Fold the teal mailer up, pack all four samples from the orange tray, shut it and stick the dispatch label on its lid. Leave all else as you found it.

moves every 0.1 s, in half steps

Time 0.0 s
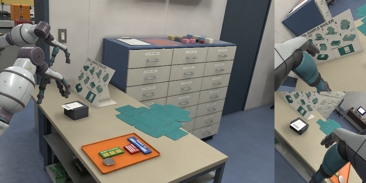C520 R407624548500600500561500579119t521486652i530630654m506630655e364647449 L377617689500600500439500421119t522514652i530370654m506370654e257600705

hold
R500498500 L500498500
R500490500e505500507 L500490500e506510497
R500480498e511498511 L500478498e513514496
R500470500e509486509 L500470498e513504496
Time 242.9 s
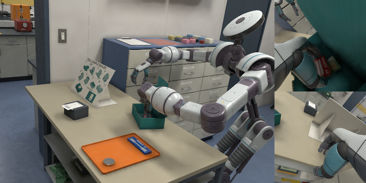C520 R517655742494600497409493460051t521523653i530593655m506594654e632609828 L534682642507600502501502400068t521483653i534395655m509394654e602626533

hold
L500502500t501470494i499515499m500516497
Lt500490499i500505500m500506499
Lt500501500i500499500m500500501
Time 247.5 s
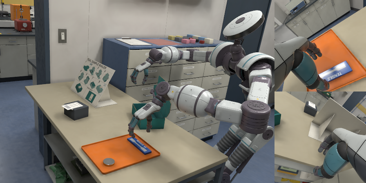C520 R517655742494600497409493460051t521523653i530593655m506594654e632609828 L519666558498600502581500559086t521495653i534389655m509389654e635608504

hold
L500502500
hold
L500502500
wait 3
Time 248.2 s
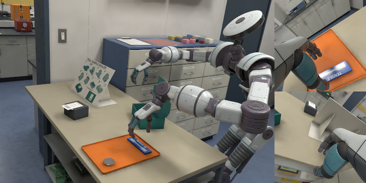C520 R517655742494600497409493460051t521523653i530593655m506594654e632609828 L519667559499600501581500559086t521495653i534389655m509389654e635608504

L502520502t500496500i500503500m500504500
L503542505t500493500i500507500m500507500
L503554505t500490500i500510500m500510500
L502552502t500495500i500505500m500505500
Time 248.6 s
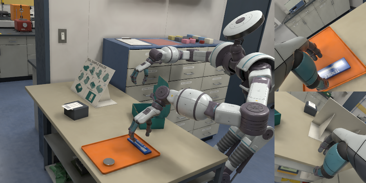C520 R517655742494600497409493460051t521523653i530593655m506594654e633609828 L520674559499600501581500559073t521489653i534396655m509396655e635611504

L502544500t500496500i500505500m500505500
L500532500t500497500i500503500
L500528500t500496500i500503500
L500528500t500494500i500503500m500504500
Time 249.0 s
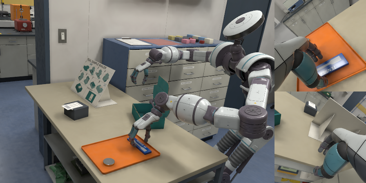C520 R517655742494600497409493460051t521523653i530593655m506594654e632609828 L520682559499600501581500559063t521484653i534401655m509400655e635615505

L500526500t500499500i500501500m500501500
L500524500e498502502
L500516500
Lm500498500
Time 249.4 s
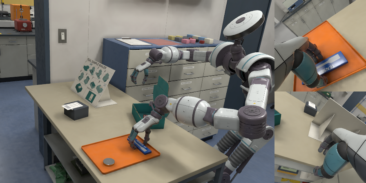C520 R518655742494600497409493460051t521523653i530593655m506594654e632609828 L520685559499600502581500559059t521482653i534402655m509403654e635615505

hold
Lm500498501
Lt501499501i500502500m500500501
Lt501496500i500505500m500504501
